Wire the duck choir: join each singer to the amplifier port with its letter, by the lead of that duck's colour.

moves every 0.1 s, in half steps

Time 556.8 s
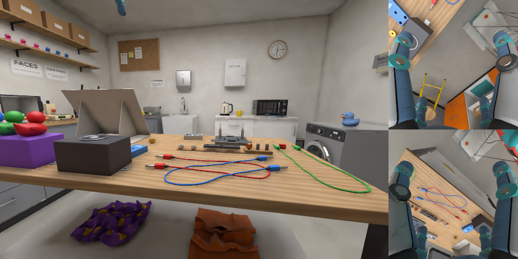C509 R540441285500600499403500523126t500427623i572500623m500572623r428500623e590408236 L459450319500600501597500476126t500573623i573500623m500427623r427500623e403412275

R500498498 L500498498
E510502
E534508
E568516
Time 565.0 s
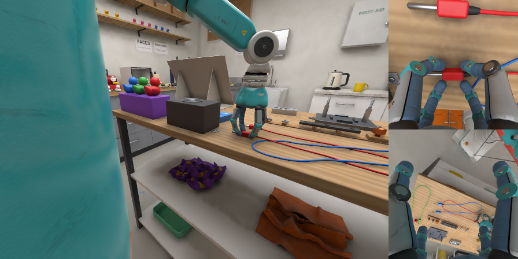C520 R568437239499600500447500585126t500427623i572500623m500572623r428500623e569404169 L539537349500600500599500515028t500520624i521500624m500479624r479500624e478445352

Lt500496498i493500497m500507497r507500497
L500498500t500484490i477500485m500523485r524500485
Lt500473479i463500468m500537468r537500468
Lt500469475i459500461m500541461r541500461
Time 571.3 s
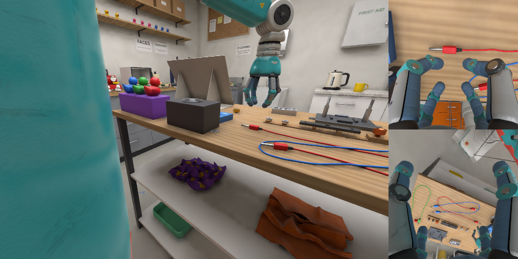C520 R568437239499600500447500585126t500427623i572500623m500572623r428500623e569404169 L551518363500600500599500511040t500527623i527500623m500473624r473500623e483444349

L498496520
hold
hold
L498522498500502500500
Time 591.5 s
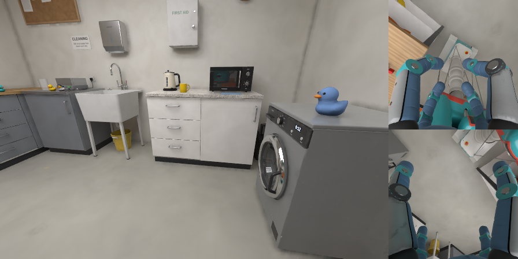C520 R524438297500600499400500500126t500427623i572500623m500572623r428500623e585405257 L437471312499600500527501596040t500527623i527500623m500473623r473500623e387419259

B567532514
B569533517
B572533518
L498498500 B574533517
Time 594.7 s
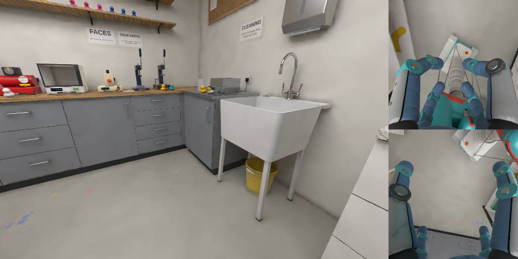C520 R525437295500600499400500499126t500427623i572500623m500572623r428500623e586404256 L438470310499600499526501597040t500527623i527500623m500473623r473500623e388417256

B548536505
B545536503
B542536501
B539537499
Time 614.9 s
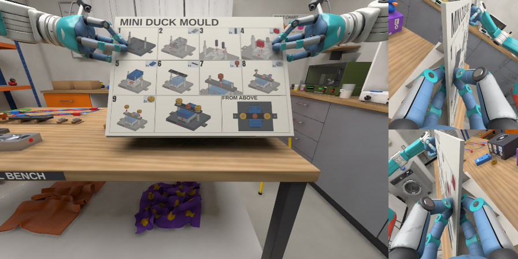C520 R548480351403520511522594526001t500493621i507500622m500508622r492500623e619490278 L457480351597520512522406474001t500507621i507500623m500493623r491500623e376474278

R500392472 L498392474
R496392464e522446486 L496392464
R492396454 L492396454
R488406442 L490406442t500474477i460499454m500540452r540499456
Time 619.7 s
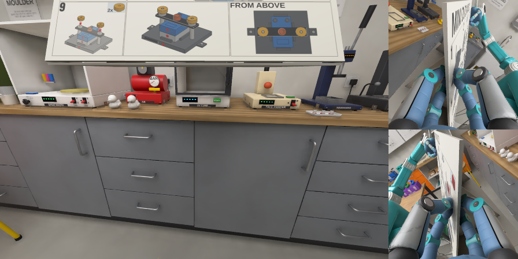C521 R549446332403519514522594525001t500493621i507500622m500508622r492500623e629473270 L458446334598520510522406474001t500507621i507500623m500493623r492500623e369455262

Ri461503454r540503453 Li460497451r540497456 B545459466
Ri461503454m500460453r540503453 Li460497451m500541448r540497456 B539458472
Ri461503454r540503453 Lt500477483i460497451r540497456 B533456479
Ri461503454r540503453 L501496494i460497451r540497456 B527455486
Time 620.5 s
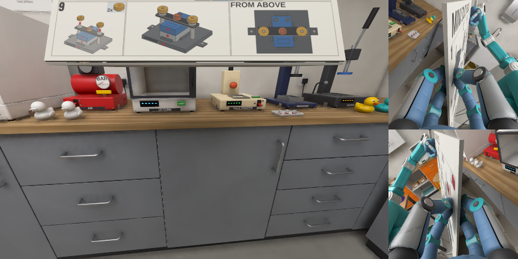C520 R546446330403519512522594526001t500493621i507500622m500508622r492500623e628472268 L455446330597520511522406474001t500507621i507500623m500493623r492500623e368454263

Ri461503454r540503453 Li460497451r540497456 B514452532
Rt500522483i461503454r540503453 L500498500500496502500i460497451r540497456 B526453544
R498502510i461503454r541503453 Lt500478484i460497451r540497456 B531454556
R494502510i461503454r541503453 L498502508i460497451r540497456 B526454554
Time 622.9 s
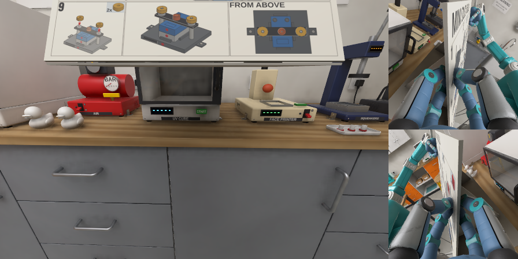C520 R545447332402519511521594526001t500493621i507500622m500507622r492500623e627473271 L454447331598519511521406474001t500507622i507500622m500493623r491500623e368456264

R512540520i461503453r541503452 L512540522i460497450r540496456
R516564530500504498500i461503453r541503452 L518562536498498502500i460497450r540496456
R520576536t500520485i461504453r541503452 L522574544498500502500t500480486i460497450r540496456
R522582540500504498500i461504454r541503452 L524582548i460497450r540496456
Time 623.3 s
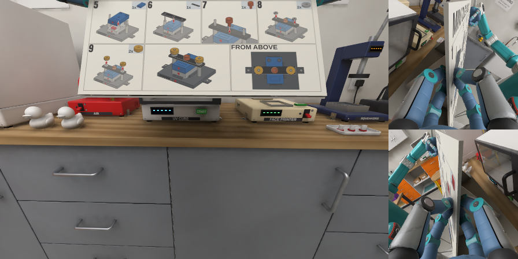C520 R549462339403519512522594526001t500493621i507500622m500507622r492500623e627480271 L458462340598520509521406474001t500507622i507500622m500493623r492500623e371462270

R522582542500506498500i461504454r541503452 L524584548500500500500i460497450r540496456
R516574540i461504454r541503452 L518576544i460497450r540496456e530538536
R508564540t500520486i461504454r541503452 L510564540i460497450r540496456
R502556542i461504454r541504452 L502556540i460497450r540496456
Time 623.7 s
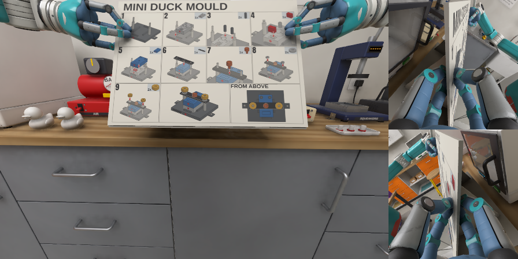C520 R552478348403519513522594525001t500493621i507500622m500507622r492500623e623489273 L461478350598519508520406474001t500507622i507500622m500493623r492500623e378471278

R500554544i461504454r541504452 L500556542500498502500i460497450r540496456
R500548540500502498500i461504453r541504451 L500548540i460497450m500541445r540496456
R502540534i461504453m500460451r541504451 L500540534i460497450r540496456
R500528530i461504453r541504451 L500530528i460497450r540496456
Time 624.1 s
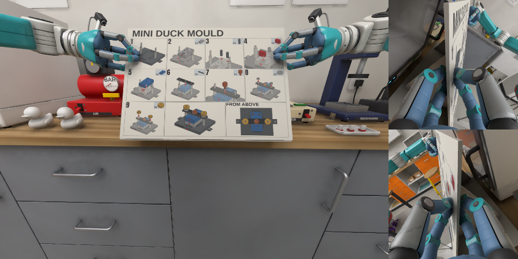C520 R552489356403519513522594526001t500493621i507500622m500507622r492500623e616493279 L461489358598519508521406474001t500507622i507500622m500493623r492500623e385478284

R500520526i461504453r541504451 L500522526500496502500i460497450r540496456
R502516520500504498500i461504453r541504451 L500516520i460496450r540496456
R502514514i461504453r541504451 L500512514i460496450r540496456
R500510508t500519486i461504453r541504451 L500510508i460496450r540496456
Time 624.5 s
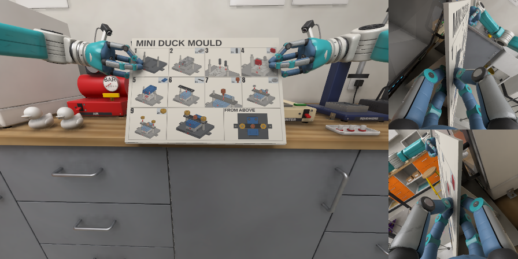C520 R552493361403520513522594525001t500493621i507500622m500507622r492500623e612493282 L461493363598519509521406474001t500507622i507500622m500493623r492500623e390481287

R500508506i461504453r541504451 L498508506500496502500t500481487i460496450r540496456
R500504502500504498500i461504453r541504451 L500504502i460496450r540496456
R502500500t500519487i461504453r541504451 L500500500i460496450r540496456
Ri461504453r541504451 Li460496450r540496456
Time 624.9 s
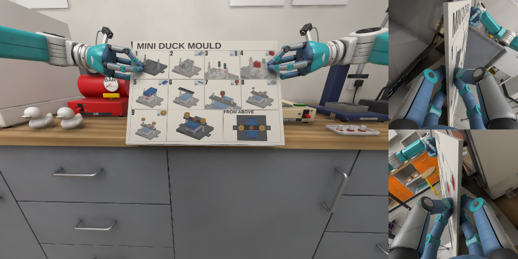C520 R552494362403520514523594525001t500493621i507500622m500507622r492500623e611494283 L461494363598519509521406474001t500507622i507500622m500493623r491500623e392482288

Ri461504453r541504451 Li460496450r540495456
R500496498i461504453r541504451 L500496498i460496450r540495456
R500496498i461504453r541504451 L500496498i460496450r540495456
Ri461504453r541504451 Li460496449r540495456
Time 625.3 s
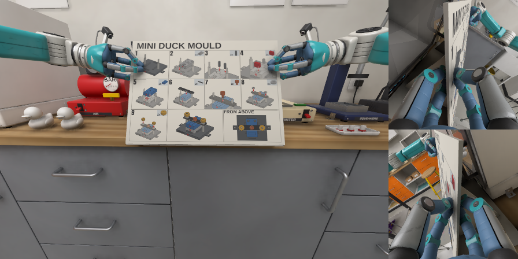C520 R552494362403520514523594525001t500493621i507500622m500507622r492500623e611493283 L461494363598520509521406474001t500507622i507500622m500493623r492500623e391481288

Ri461504453r541504451 Li460496449r540495456
Rt500518488i461503454m500461454r540503452 Lt500482488i460497451m500541449r540496457
R500498498500500500500t500509495i477502483m500476482r524502482 L500498498500500500500t500491495i476498481m500526479r523498484
Rt500499500i499500500m500499500r500500501 Lt500501500i499500500m500501500r499500500
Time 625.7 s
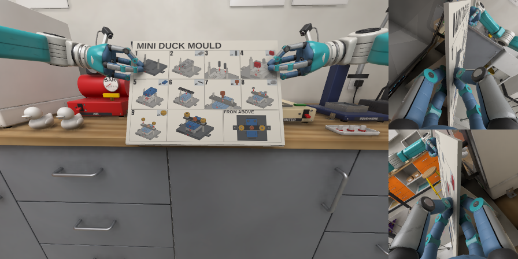C520 R552494362403519513522594525002t500493622i507500622m500508623r492500623e610493283 L461494363598519508520406474001t500508622i507500623m500493623r491500623e392482288

Rt500498500i501500500m500501500r498500500 Lt500502500i501500500m500499500r498500500
Rt500497500i503500500m500503500r497500500 Lt500503500i503500500m500498500r497500500
Rt500497499i503500499m500503499r496500499 Lt500503500i503500499m500497499r496500500
Rt500491500i510500499m500510499r490500499 Lt500509500i510500499m500489499r491500500
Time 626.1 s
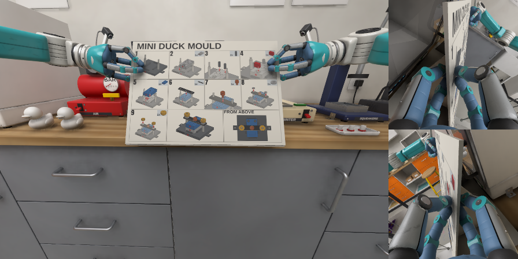C520 R552494362403520513523594525009t500489622i511500622m500511623r488500623e611493283 L461494363598520509521406474008t500512622i510500623m500490623r488500623e392482288

Rt500484501i516500500m500515500r485500500 Lt500516500i517500499m500483498r486500500
Rt500488501i513500500r489500500 Lt500513500i514500500m500484499r489500500
R500496498t500494501i507500501m500507501r493500501 Lt500506501i508500501m500492501
Li502500501m500498501
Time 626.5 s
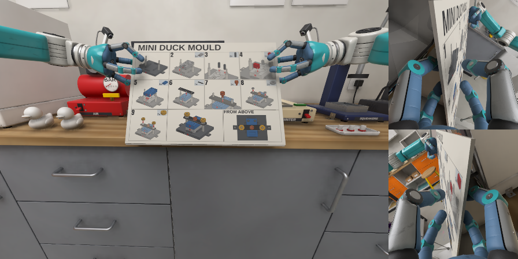C520 R552494362403520514523594525035t500476623i524500623m500524623r477500623e611493283 L461494363598520509521406474037t500525623i524500623m500475623r476500623e392482288

R516496496 L490496498m500501501
R542498494 L472498496t500499500
R558496486 L462498492
R560492474 L460496490
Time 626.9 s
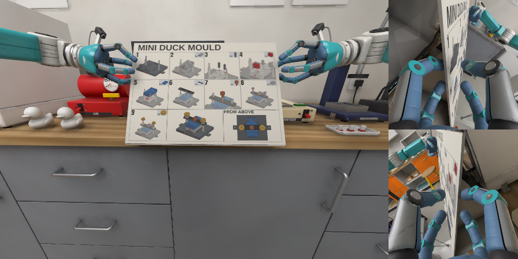C520 R561494360403520514523594525035t500476623i524500623m500524623r476500623e613493281 L455494363598520509521406474034t500524623i524500623m500476623r476500623e390482287

R550480450 L462494486
R538468424 L462492482
R528458404 L466484470
R520456398 L472478454
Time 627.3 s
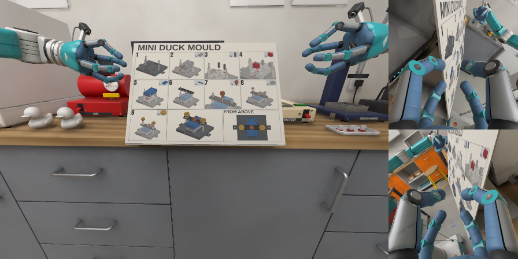C520 R569488343403520514523594525035t500476623i524500623m500524623r476500623e627494268 L448493358598520509521406474034t500524623i524500623m500476623r476500623e383481283

R514456398 L478474442
R510456398e550496422 L480472440
R502462414508494496500e528510446 L484470438
R488474440522484492500e506512482 L486470436
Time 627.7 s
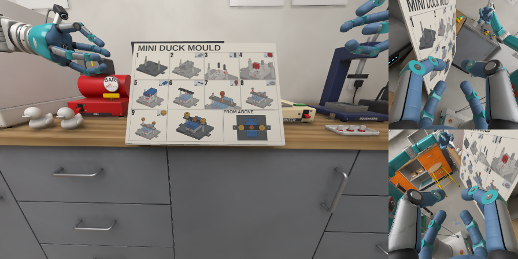C520 R571480324403521512524592530035t500476623i524500623m500524623r476500623e637494252 L444487345598520509521406474034t500524623i524500623m500476623r476500623e371478272

R480486466536476486500e492506512 L486470436
R480492486544470482500 L488470438
R482496494550468480500 L492474438502502502500
R480498498552466480500 L494474440502504502500
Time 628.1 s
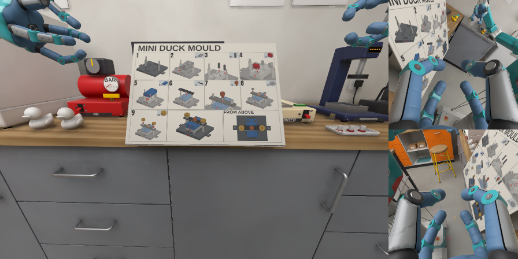C520 R567479321405532500525573564035t500476623i524500623m500524623r476500623e635495257 L441482332597520509522406473034t500524623i524500623m500476623r476500623e363473261

R478498500552466480500 L500478444504508504500e482476466
R476500504550468480500 L508482452508510506500e490476478
R474502506550468480500 L516486464512516510500
R472502504550468480500e478482534 L518492474516522514500
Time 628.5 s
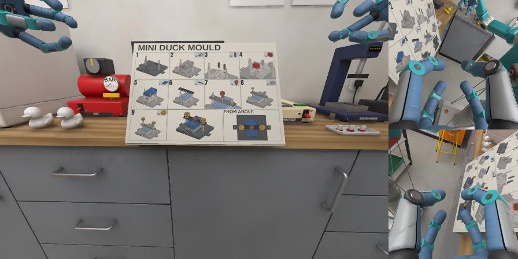C520 R561480322412547493514539591035t500476623i524500623m500524623r476500623e629493266 L443479322597526501525410465034t500524623i524500623m500476623r476500623e360468256

R472502504550468478500e482472530 L520496482520526518500
R472500504552466480500 L520498486520528518500
R472500504552466480500 L522500488520530518500
R472502506552468480500 L526502492522530520500
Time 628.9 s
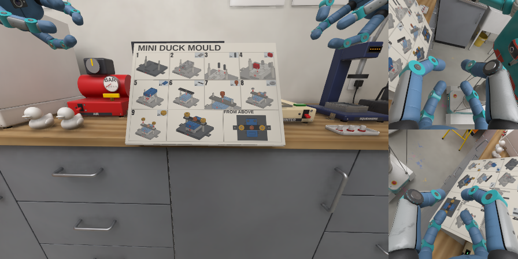C520 R555481323422563494493501600035t500476623i524500623m500524623r476500623e625489272 L448480319591540486527420446034t500524623i524500623m500476623r476500623e364467262

R472502504550468480500 L528502492522530520500
R472502502550468480500 L530502492522528520500
R472502502552468480500 L530502492522528518500
R472502504552468480500 L530502492522528518500
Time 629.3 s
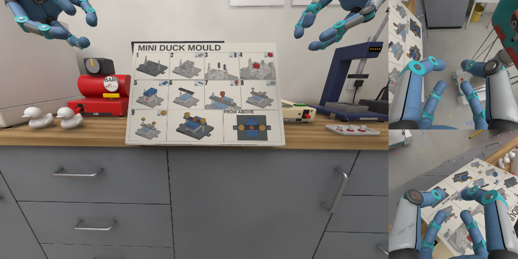C520 R549483324433574503468467589035t500476623i524500623m500524623r476500623e621487276 L454481318580555476524435428034t500524623i524500623m500476623r476500623e370465270

R472502504544462482500 L530504492522528520500
R472500504534452482500 L530504492522528520500
R472502506524446484500 L530502492520530520500
R470502506520442484500e458476534 L530502492520530520500
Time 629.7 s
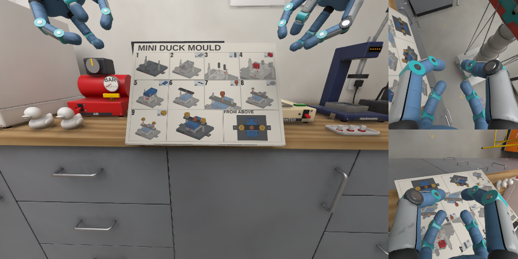C520 R543484326442581499435454561035t500476623i524500623m500524623r476500623e615484282 L460483316564571470515450415034t500524623i524500623m500476623r476500623e378462277

R470502506518442484500e464464528 L532504492522528518500e538476526
R472502504518442484500e470454522 L532504490522528518500
R472502504520440484500e466450522 L530502488522528520500
R472502504520440484500e462448522 L530502490522528520500
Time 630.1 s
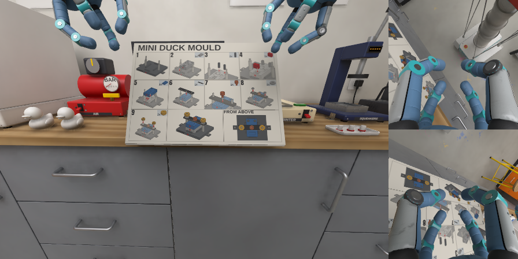C520 R537485327455589488412458519035t500476623i524500623m500524623r476500623e607475287 L467485314547584471502466406034t500524623i524500623m500476623r476500623e387457283

R470502506518440484500e462452518 L532502492522530518500
R470502504518442486500e460452516 L532504490522530518500
R470500504520442486500e462454512 L532504490522528520500
R470502504520440484500e456456512 L532504488522528520500
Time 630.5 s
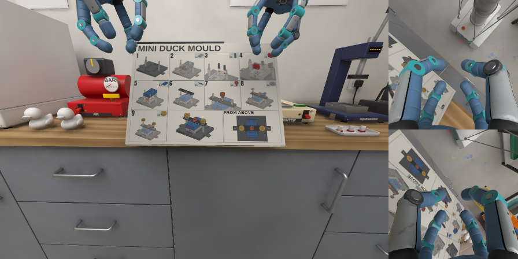C520 R531487328471595485409468474035t500476623i524500623m500524623r476500623e598465291 L473487313528593478484481403034t500524623i524500623m500476623r476500623e396453287

R472504504520440484500e456456510 L530504490520528520500
R470502504520440484500e454466510 L530502492522528518500
R472500504520442484500e458468506 L530502490522528518500
R470502502518442484500e456470506 L530504488520528518500
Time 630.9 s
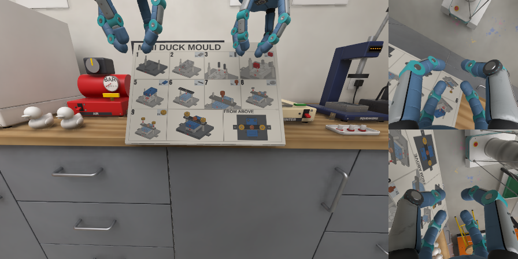C520 R525488330489599490427485433035t500476623i524500623m500524623r476500623e588456293 L479488311511599489466493406034t500524623i524500623m500476623r476500623e406448290

R470502502518440484500e460478504 L530504490520526518500
R472504502518440484500 L528504490520526518500
R480500502514456490500 L520502492514520512500
R490498500508480496500
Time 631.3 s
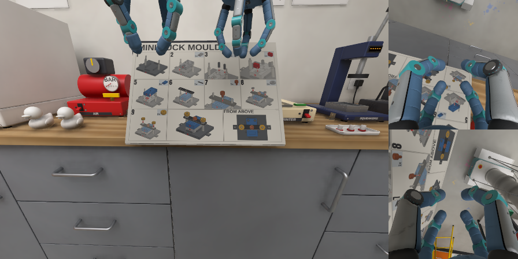C520 R521489331500600499455499411035t500476623i524500623m500524623r476500623e581453294 L484489310500600500451500413034t500524623i524500623m500476623r476500623e414445291

hold
hold
hold
B499500500
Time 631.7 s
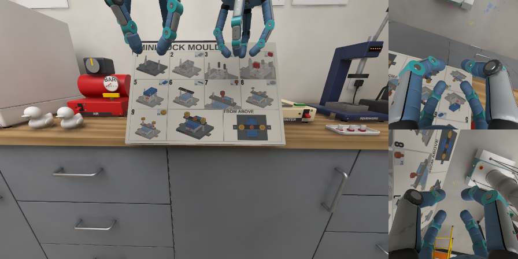C520 R520489331500600500456500410035t500476623i524500623m500524623r476500623e581453294 L484489310500600500451500413034t500524623i524500623m500476623r476500623e414445291

B496500500
B492500500
B487500500
B483500500
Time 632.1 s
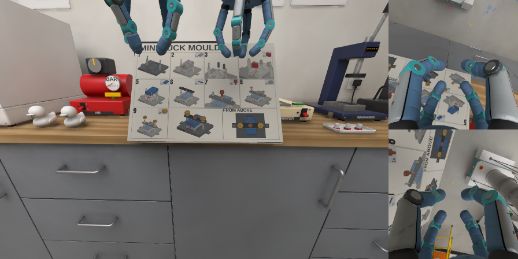C521 R521488330500600500456500410035t500476623i524500623m500524623r476500623e582452294 L485488309500600499452499412034t500524623i524500623m500476623r476500623e415444290

B479500499
B474500499
B470500499
B466500499
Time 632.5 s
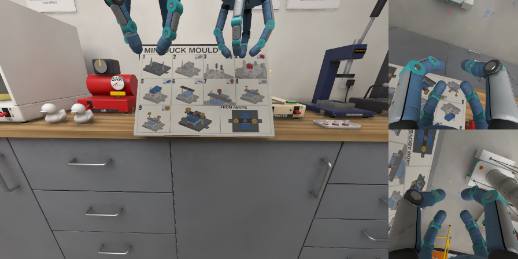C520 R521490327500600500455500411035t500476623i524500623m500524623r476500623e581454292 L484490307500600500451500413034t500524623i524500623m500476623r476500623e414446290

B462500498
B459500498
B455500498
B451500498
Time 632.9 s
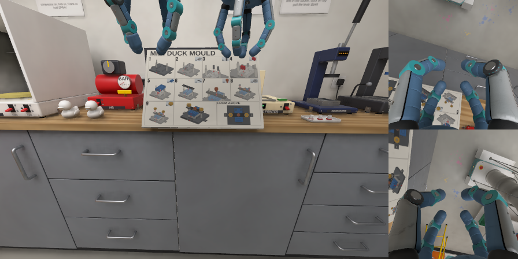C520 R522486329500600500456500410035t500476623i524500623m500524623r476500623e583450295 L486486308500600499452499412034t500524623i524500623m500476623r476500623e416442291

B448501498
B445501498
B442500499
B439500500
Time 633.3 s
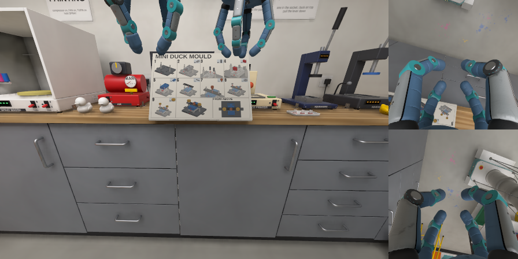C520 R525491330500600500454500411035t500476623i524500623m500524623r476500623e585455296 L488491311500600500450499413034t500524623i524500623m500476623r476500623e418447296

B437500500
B435500500
B433500499
B430500499
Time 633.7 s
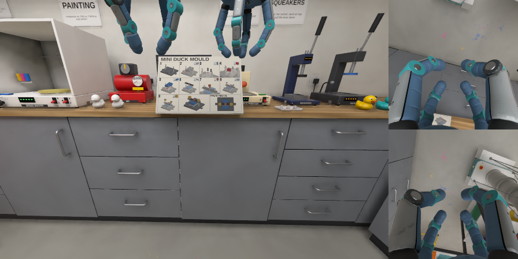C520 R522487327500600500456500410035t500476623i524500623m500524623r476500623e583450294 L485487307500600499452499412034t500524623i524500623m500476623r476500623e416442290

B428500499
B428500499
B426500499
B425500499
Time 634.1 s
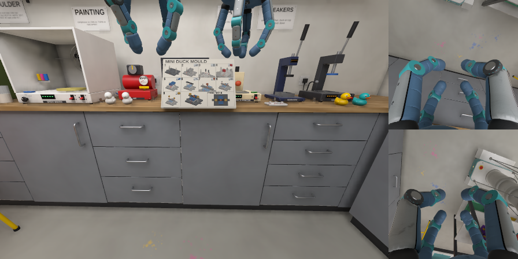C521 R523489325500600500455500411035t500476623i524500623m500524623r476500623e584453292 L487489305500600499451499413034t500524623i524500623m500476623r476500623e417445289

B425500499
B424500499
B423500499
B424500499
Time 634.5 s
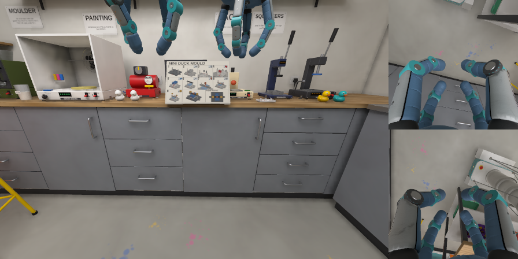C520 R519491327500600500456500410035t500476623i524500623m500524623r476500623e579455294 L482491306500600500452500412034t500524623i524500623m500476623r476500623e412447291

B425500499
B425500499
B425500499
B427500499
